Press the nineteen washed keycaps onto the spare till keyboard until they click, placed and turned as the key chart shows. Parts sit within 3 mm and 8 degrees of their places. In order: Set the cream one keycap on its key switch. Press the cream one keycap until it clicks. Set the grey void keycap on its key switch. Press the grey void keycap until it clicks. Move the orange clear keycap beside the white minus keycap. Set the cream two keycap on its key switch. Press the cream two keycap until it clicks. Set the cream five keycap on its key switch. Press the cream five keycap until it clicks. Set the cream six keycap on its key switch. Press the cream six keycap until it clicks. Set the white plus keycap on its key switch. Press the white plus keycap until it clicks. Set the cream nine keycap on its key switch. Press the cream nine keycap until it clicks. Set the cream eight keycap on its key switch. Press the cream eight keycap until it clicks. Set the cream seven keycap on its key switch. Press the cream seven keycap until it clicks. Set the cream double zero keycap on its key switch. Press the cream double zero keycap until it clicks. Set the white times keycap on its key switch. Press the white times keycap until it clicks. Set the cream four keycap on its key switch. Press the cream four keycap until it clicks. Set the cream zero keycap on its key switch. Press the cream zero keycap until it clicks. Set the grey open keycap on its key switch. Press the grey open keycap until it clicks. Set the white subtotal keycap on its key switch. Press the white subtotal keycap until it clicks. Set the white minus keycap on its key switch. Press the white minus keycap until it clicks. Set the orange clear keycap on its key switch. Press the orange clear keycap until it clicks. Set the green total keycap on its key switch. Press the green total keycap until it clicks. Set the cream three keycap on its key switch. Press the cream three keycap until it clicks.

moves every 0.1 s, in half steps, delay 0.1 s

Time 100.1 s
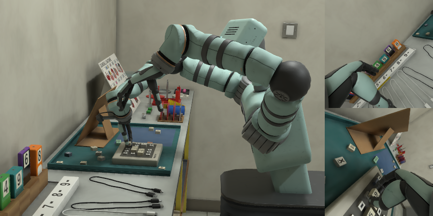C513 R473644721521598500503500600017t513524604i518553605m504553605e513572745 L489581586500600500600500492081t513510603i518411604m503410605e575555546

R502502501
R499506502500502500500
R499508502
R502508501
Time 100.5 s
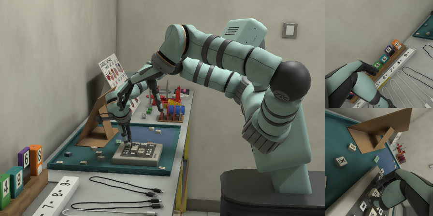C513 R472645721521598499504500600017t513524604i518553605m504553605e513573744 L489581586500600500600500492081t513510603i518411604m503410605e575555546

R502508501
R503506502
R503502502
hold
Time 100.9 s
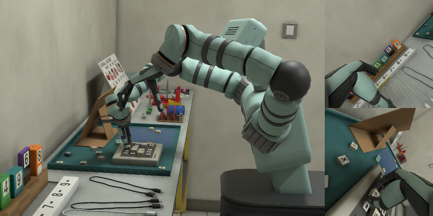C513 R472647721521598499504500600017t513524604i518553605m504553605e512574744 L489581586500600500600500492081t513510603i518411604m503410605e575555546

hold
Rt501506498i500497499m500498499
R502498501502500501500t500501500i500499500m500499500
Rt500499500i500501500m500501500
R502498501503498499500t500498500i500502500m500502500
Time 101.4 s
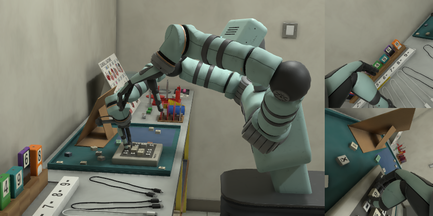C513 R472647721521598500504499600018t513523604i518554605m504554606e512574744 L489581586500600500600500492081t513510603i518411604m503410605e575555546

R502496501t500498500i500502500m500503500
R502492501502500501500t500498500i500503500m500503500
R503482499507500500500t500497500m500503500
R503476502514498500500t500498500i500502500m500503500
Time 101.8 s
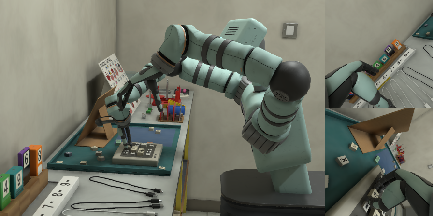C513 R472646721521598504503496600024t513521604i518557605m504557606e512573742 L489581586500600500600500492081t513510603i518411604m503410605e575555546

R504480517516496501500i500502500
R505488527514496500500
R504498524
R503506514
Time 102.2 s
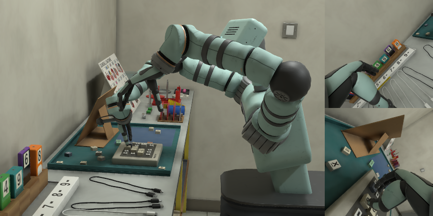C513 R473643725521597514501486599027t513520604i518559605m504559606e513570740 L489581586500600500600500492081t513510603i518411604m503410605e575554546

R504514505
R502520501
R503520502
Rt501497501
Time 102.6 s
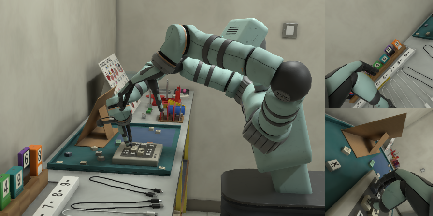C513 R472645725521597513501486599025t512522603i518559605m504559606e512571740 L490581586500600500600500492081t513510603i518411604m503410605e575554546

Rt501495502
hold
R505512508t502492502i500503500m499502499
R506498506t503491502m499502500
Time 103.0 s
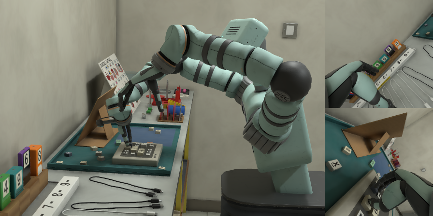C513 R472645725521597512501487599025t511522603i518559605m504559606e512572741 L490581586500600500600500492081t513510603i518411604m503410605e574554546

R507482504503498499500t503490502
R510478495504492500500m500501500
R520480479505480503500t500498500
R541488453506454506500t499503499
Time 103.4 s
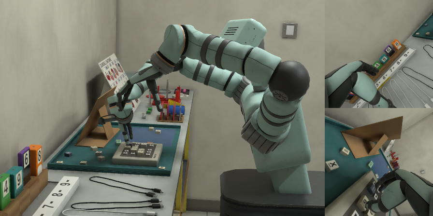C513 R474642725520597515496485599036t514513605i518562605m503561605e513569741 L489581586500600500600500492081t513510603i518411604m503410605e574555546

R562494428508428510500t499504499e508476491
R576498413508410514500
R583500406505400518500
R585498402503398518500
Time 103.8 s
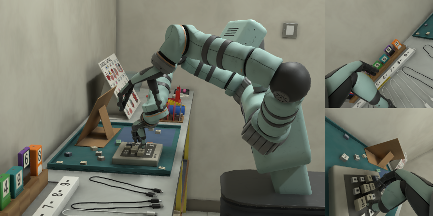C513 R486641709498596527445477580033t513516604i518562605m503561605e515563738 L489581586500600500600500492081t513510603i518411604m503410605e575555547

R586498405499400516500e515458434
R574498419496412514500e524454428
R559504436495430511500e525462426
R536520461497456505500e511488441
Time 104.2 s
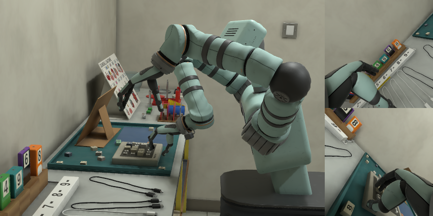C513 R502641689470594515410467527033t513516604i518562605m503561605e519554723 L489581586500600500600500492081t513510603i518411604m503410605e574555547

R518536483497480501500e497514453
R507536497e492522464
R502528501e494518472
R502514501
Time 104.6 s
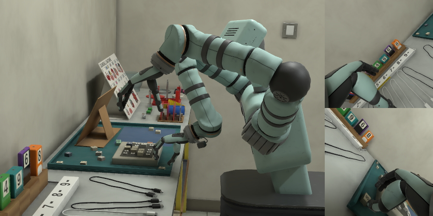C513 R505649685467594509407466514033t513516604i518562605m503561605e520554711 L489581586500600500600500492081t513510603i518411604m503410605e574555547

hold
hold
hold
R500508500500498500500t500503500i500498500m500498500
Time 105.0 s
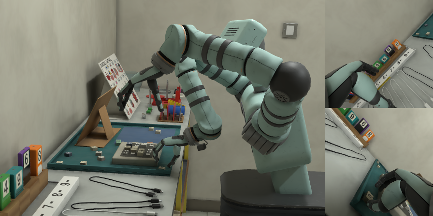C513 R506650685467594509407466514033t513516604i518562605m503561605e520555709 L489581586500600500600500492081t513510603i518411604m503410605e574555547

R498518499t500508500i500492500m500492500e497512482
R499516502t500502500i500498500m500499500e503508476
R502510501t500504500i500498500m500499500e503504481
Rt499503500i500497500m500497500
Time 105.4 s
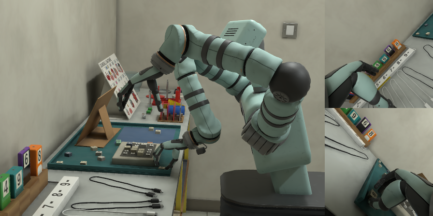C513 R505654685467594509407466513025t513521604i518558605m503558605e520556705 L489581586500600500600500492081t513510603i518411604m503410605e574555547

Rt500504500
Rt500504500i500495500m500495500
Rt500501500i500499500m500499500
Rt500504499i499498499m500499499
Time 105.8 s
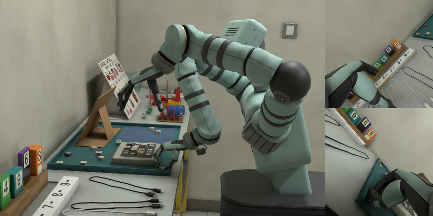C513 R505654685467594509407466513017t513524605i518554605m503554605e520557705 L489581586500600500600500492081t513510603i518411604m503410605e574555547

hold
Rt500504499i500497500m500499500
Ri500498500
hold
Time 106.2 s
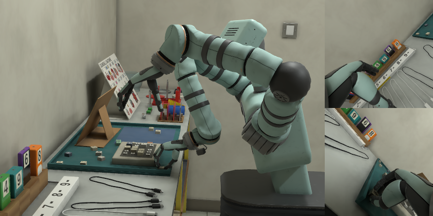C513 R505654685467594509407466513014t513527604i518553605m503554605e520557705 L489581586500600500600500492081t513510603i518411604m503410605e574555547

Rm500498500
R502496501
R502482501
R501464503m500498499
R500446504500502500500t500503500
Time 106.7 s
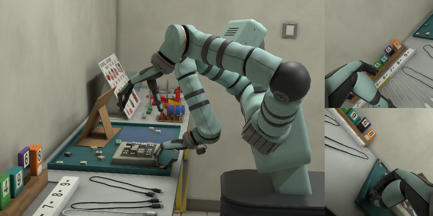C513 R505652684467594509407466513014t513526604i517553605m503553606e520555706 L489581586500600500600500492081t513510603i518411604m503410605e574555547

R495438508500508500500
R480456521499528502500
R462482535499552502500
R441496548499570502500
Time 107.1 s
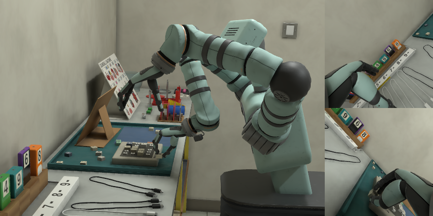C513 R503642687468594511409466522014t513526605i517552605m503553605e525547713 L490581586500600500600500492081t513510603i518411604m503410605e574555547

R432498556499582502500
R431498561499586502500
R431496561500588504500e473540513
R431496561500586504500
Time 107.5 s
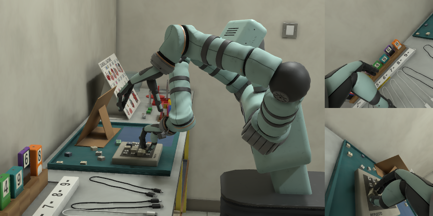C513 R489642699479594527437466570014t513526605i517552605m503553605e520552717 L489581586500600500600500492081t513510603i518411604m503410605e574555547

R432498559501582503500
R443498549501568503500
R462500535501548503500
R482502522501526503500
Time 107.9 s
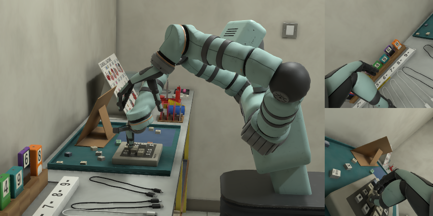C513 R475642711497594534488466593014t513526605i517552605m503553605e515561718 L489581586500600500600500492081t513510603i518411604m503410605e574555547

R495504508
R501502503502500501500
hold
hold
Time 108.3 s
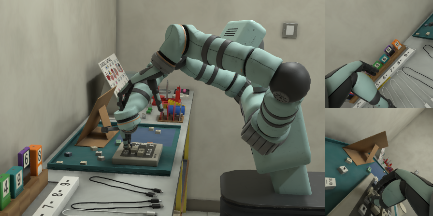C513 R472643713500594535500465594014t513526605i517552605m503553605e514564717 L489581586500600500600500492081t513510603i518411604m503410605e575555547

R502506501
R502514501499500497500
R502512501
R502508501500500500500
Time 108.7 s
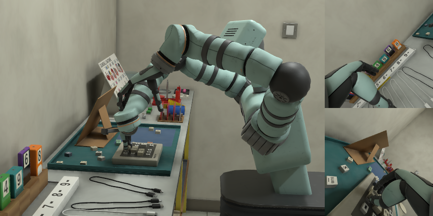C513 R472645713501594535499465594014t513526605i517552605m503553605e513565716 L489581586500600500600500492081t513510603i518411604m503410605e574555547

R502504501
hold
R503498502
hold
